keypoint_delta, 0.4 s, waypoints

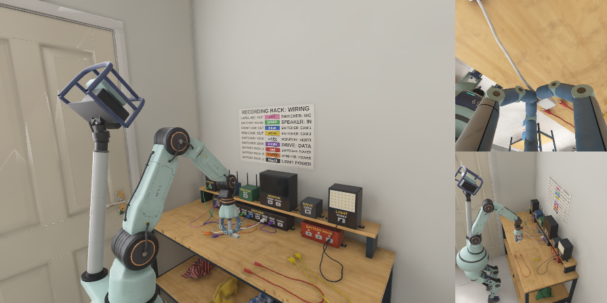R -14 549 994, 2 99 -12, 89 -8 -45, 4, tips 0 0 132, 15 9 132, -11 6 131. Base. Camera 628, -1 15 99, 100 5 0

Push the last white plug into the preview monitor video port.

R481438475539498499535495522t500502498i497498498m502499499 B500500500
